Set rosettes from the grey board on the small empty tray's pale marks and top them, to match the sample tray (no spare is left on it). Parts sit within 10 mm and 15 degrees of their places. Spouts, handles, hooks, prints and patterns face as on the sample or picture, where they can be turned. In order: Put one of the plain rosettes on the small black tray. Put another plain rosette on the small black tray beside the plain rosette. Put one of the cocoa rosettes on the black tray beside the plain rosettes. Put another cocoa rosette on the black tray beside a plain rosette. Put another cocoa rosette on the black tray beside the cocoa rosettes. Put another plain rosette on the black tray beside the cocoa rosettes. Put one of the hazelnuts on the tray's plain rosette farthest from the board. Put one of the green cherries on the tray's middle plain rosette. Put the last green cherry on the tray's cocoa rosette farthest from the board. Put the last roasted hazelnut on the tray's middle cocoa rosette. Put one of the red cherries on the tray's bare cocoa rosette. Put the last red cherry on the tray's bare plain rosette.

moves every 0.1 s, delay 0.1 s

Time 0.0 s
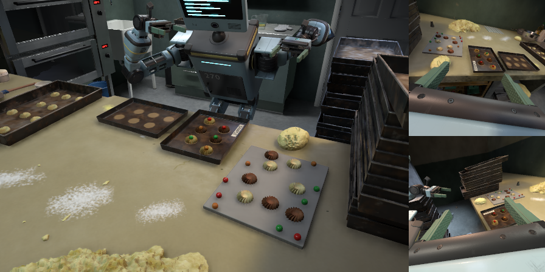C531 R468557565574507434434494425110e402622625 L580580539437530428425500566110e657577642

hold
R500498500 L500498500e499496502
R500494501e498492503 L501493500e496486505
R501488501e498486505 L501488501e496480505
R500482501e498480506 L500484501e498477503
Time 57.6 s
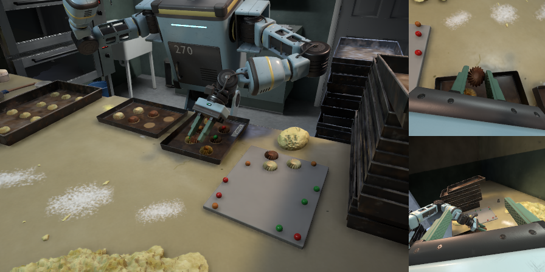C531 R431508501574507433433494426110e367568575 L487619450448567447429501570034e591568489

L462499541500511501500
L462500542500511500500
L461501542500511500500
L461501542500511500500
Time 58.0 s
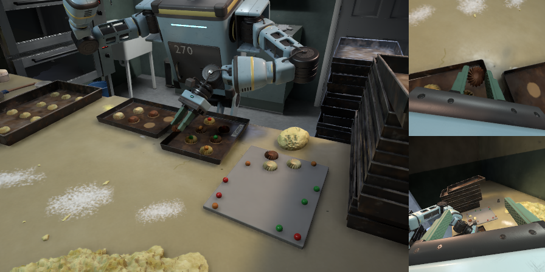C531 R431509501574507433433494426110e367568575 L470619469440567456442500581034e580572485

L462501542500511500500
L462502542500511500500
L463506541501511500500e462507493
L466511537501510500500
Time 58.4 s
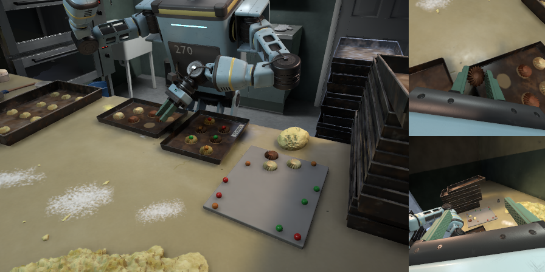C531 R431509501574507433433494426110e367568575 L454620487433567467456500590034e564576481

L470514533500509500500
L476518527500507500500
L483521520500505500500
L490520512500503500500
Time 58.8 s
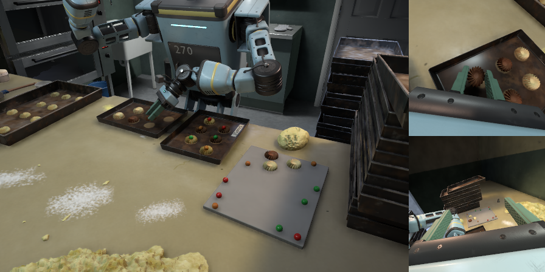C531 R431509501574507433433494426110e367568574 L443628499430567475466500594034e551582482

L496518505
L499512501
L500507500
L500503500
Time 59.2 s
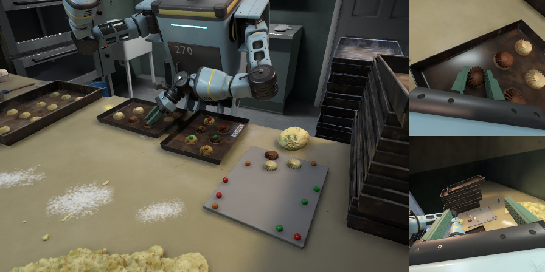C531 R431508501574507433433494426110e367568574 L442634501430567475467500594034e550586483

hold
hold
L500500500500500500518
hold
hold
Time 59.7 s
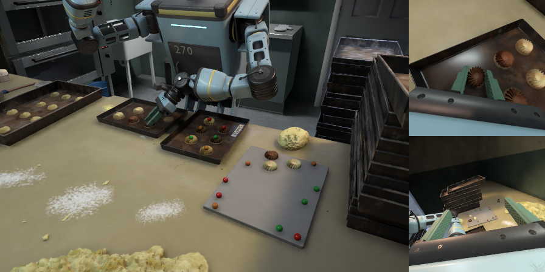C531 R431509501574507433433494426110e367568574 L442634501430567475467500594042e550586484

hold
L500497500
L500492500
L503485498
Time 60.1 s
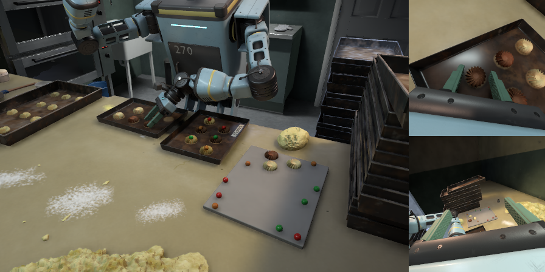C531 R431509501574507433433494426110e367568574 L442633501430567476467500594052e550585483

L508479495500498500500
L517475488500495500500
L529475480500493499500
L539480473501491499500
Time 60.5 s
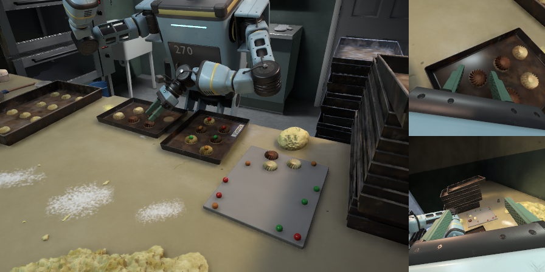C531 R431509501574507433433494426110e367568574 L447624497431567472462500593052e557578481

L543487470501489500500
L544493470500489500500
L544497470500489499500
L544499469501488499500
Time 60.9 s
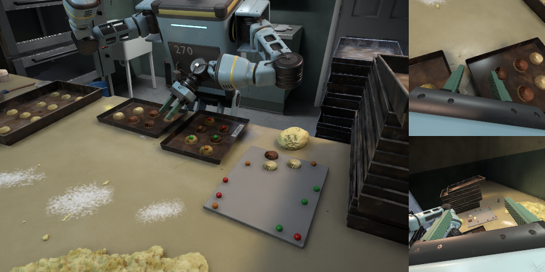C531 R431509501574507433433494426110e367568574 L466618484437568462448500585052e577573484

L545500469501488499500
L545501469501489499500
L544501469500489500500
L545500469500488500500
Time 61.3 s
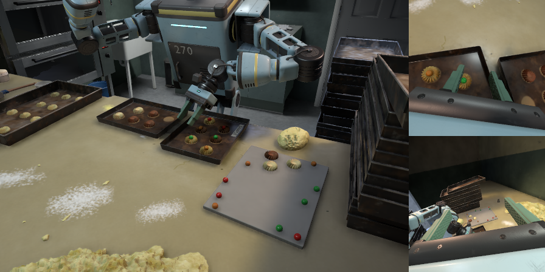C531 R431509501574507433433494426110e367568574 L486618470445569453434499575052e594569491

L545500470501488499500
L545500470501489499500
L544500470500489499500
L546501469500488499500
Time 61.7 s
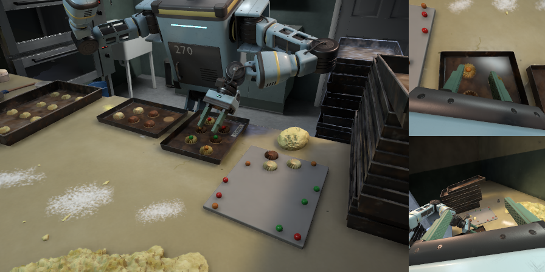C531 R431509501574507433433494426110e367568574 L505618456455570445422499562052e606565500

L545500469501489499500
L545500469501489499500
L545500470500488500500
L545502470500488500500
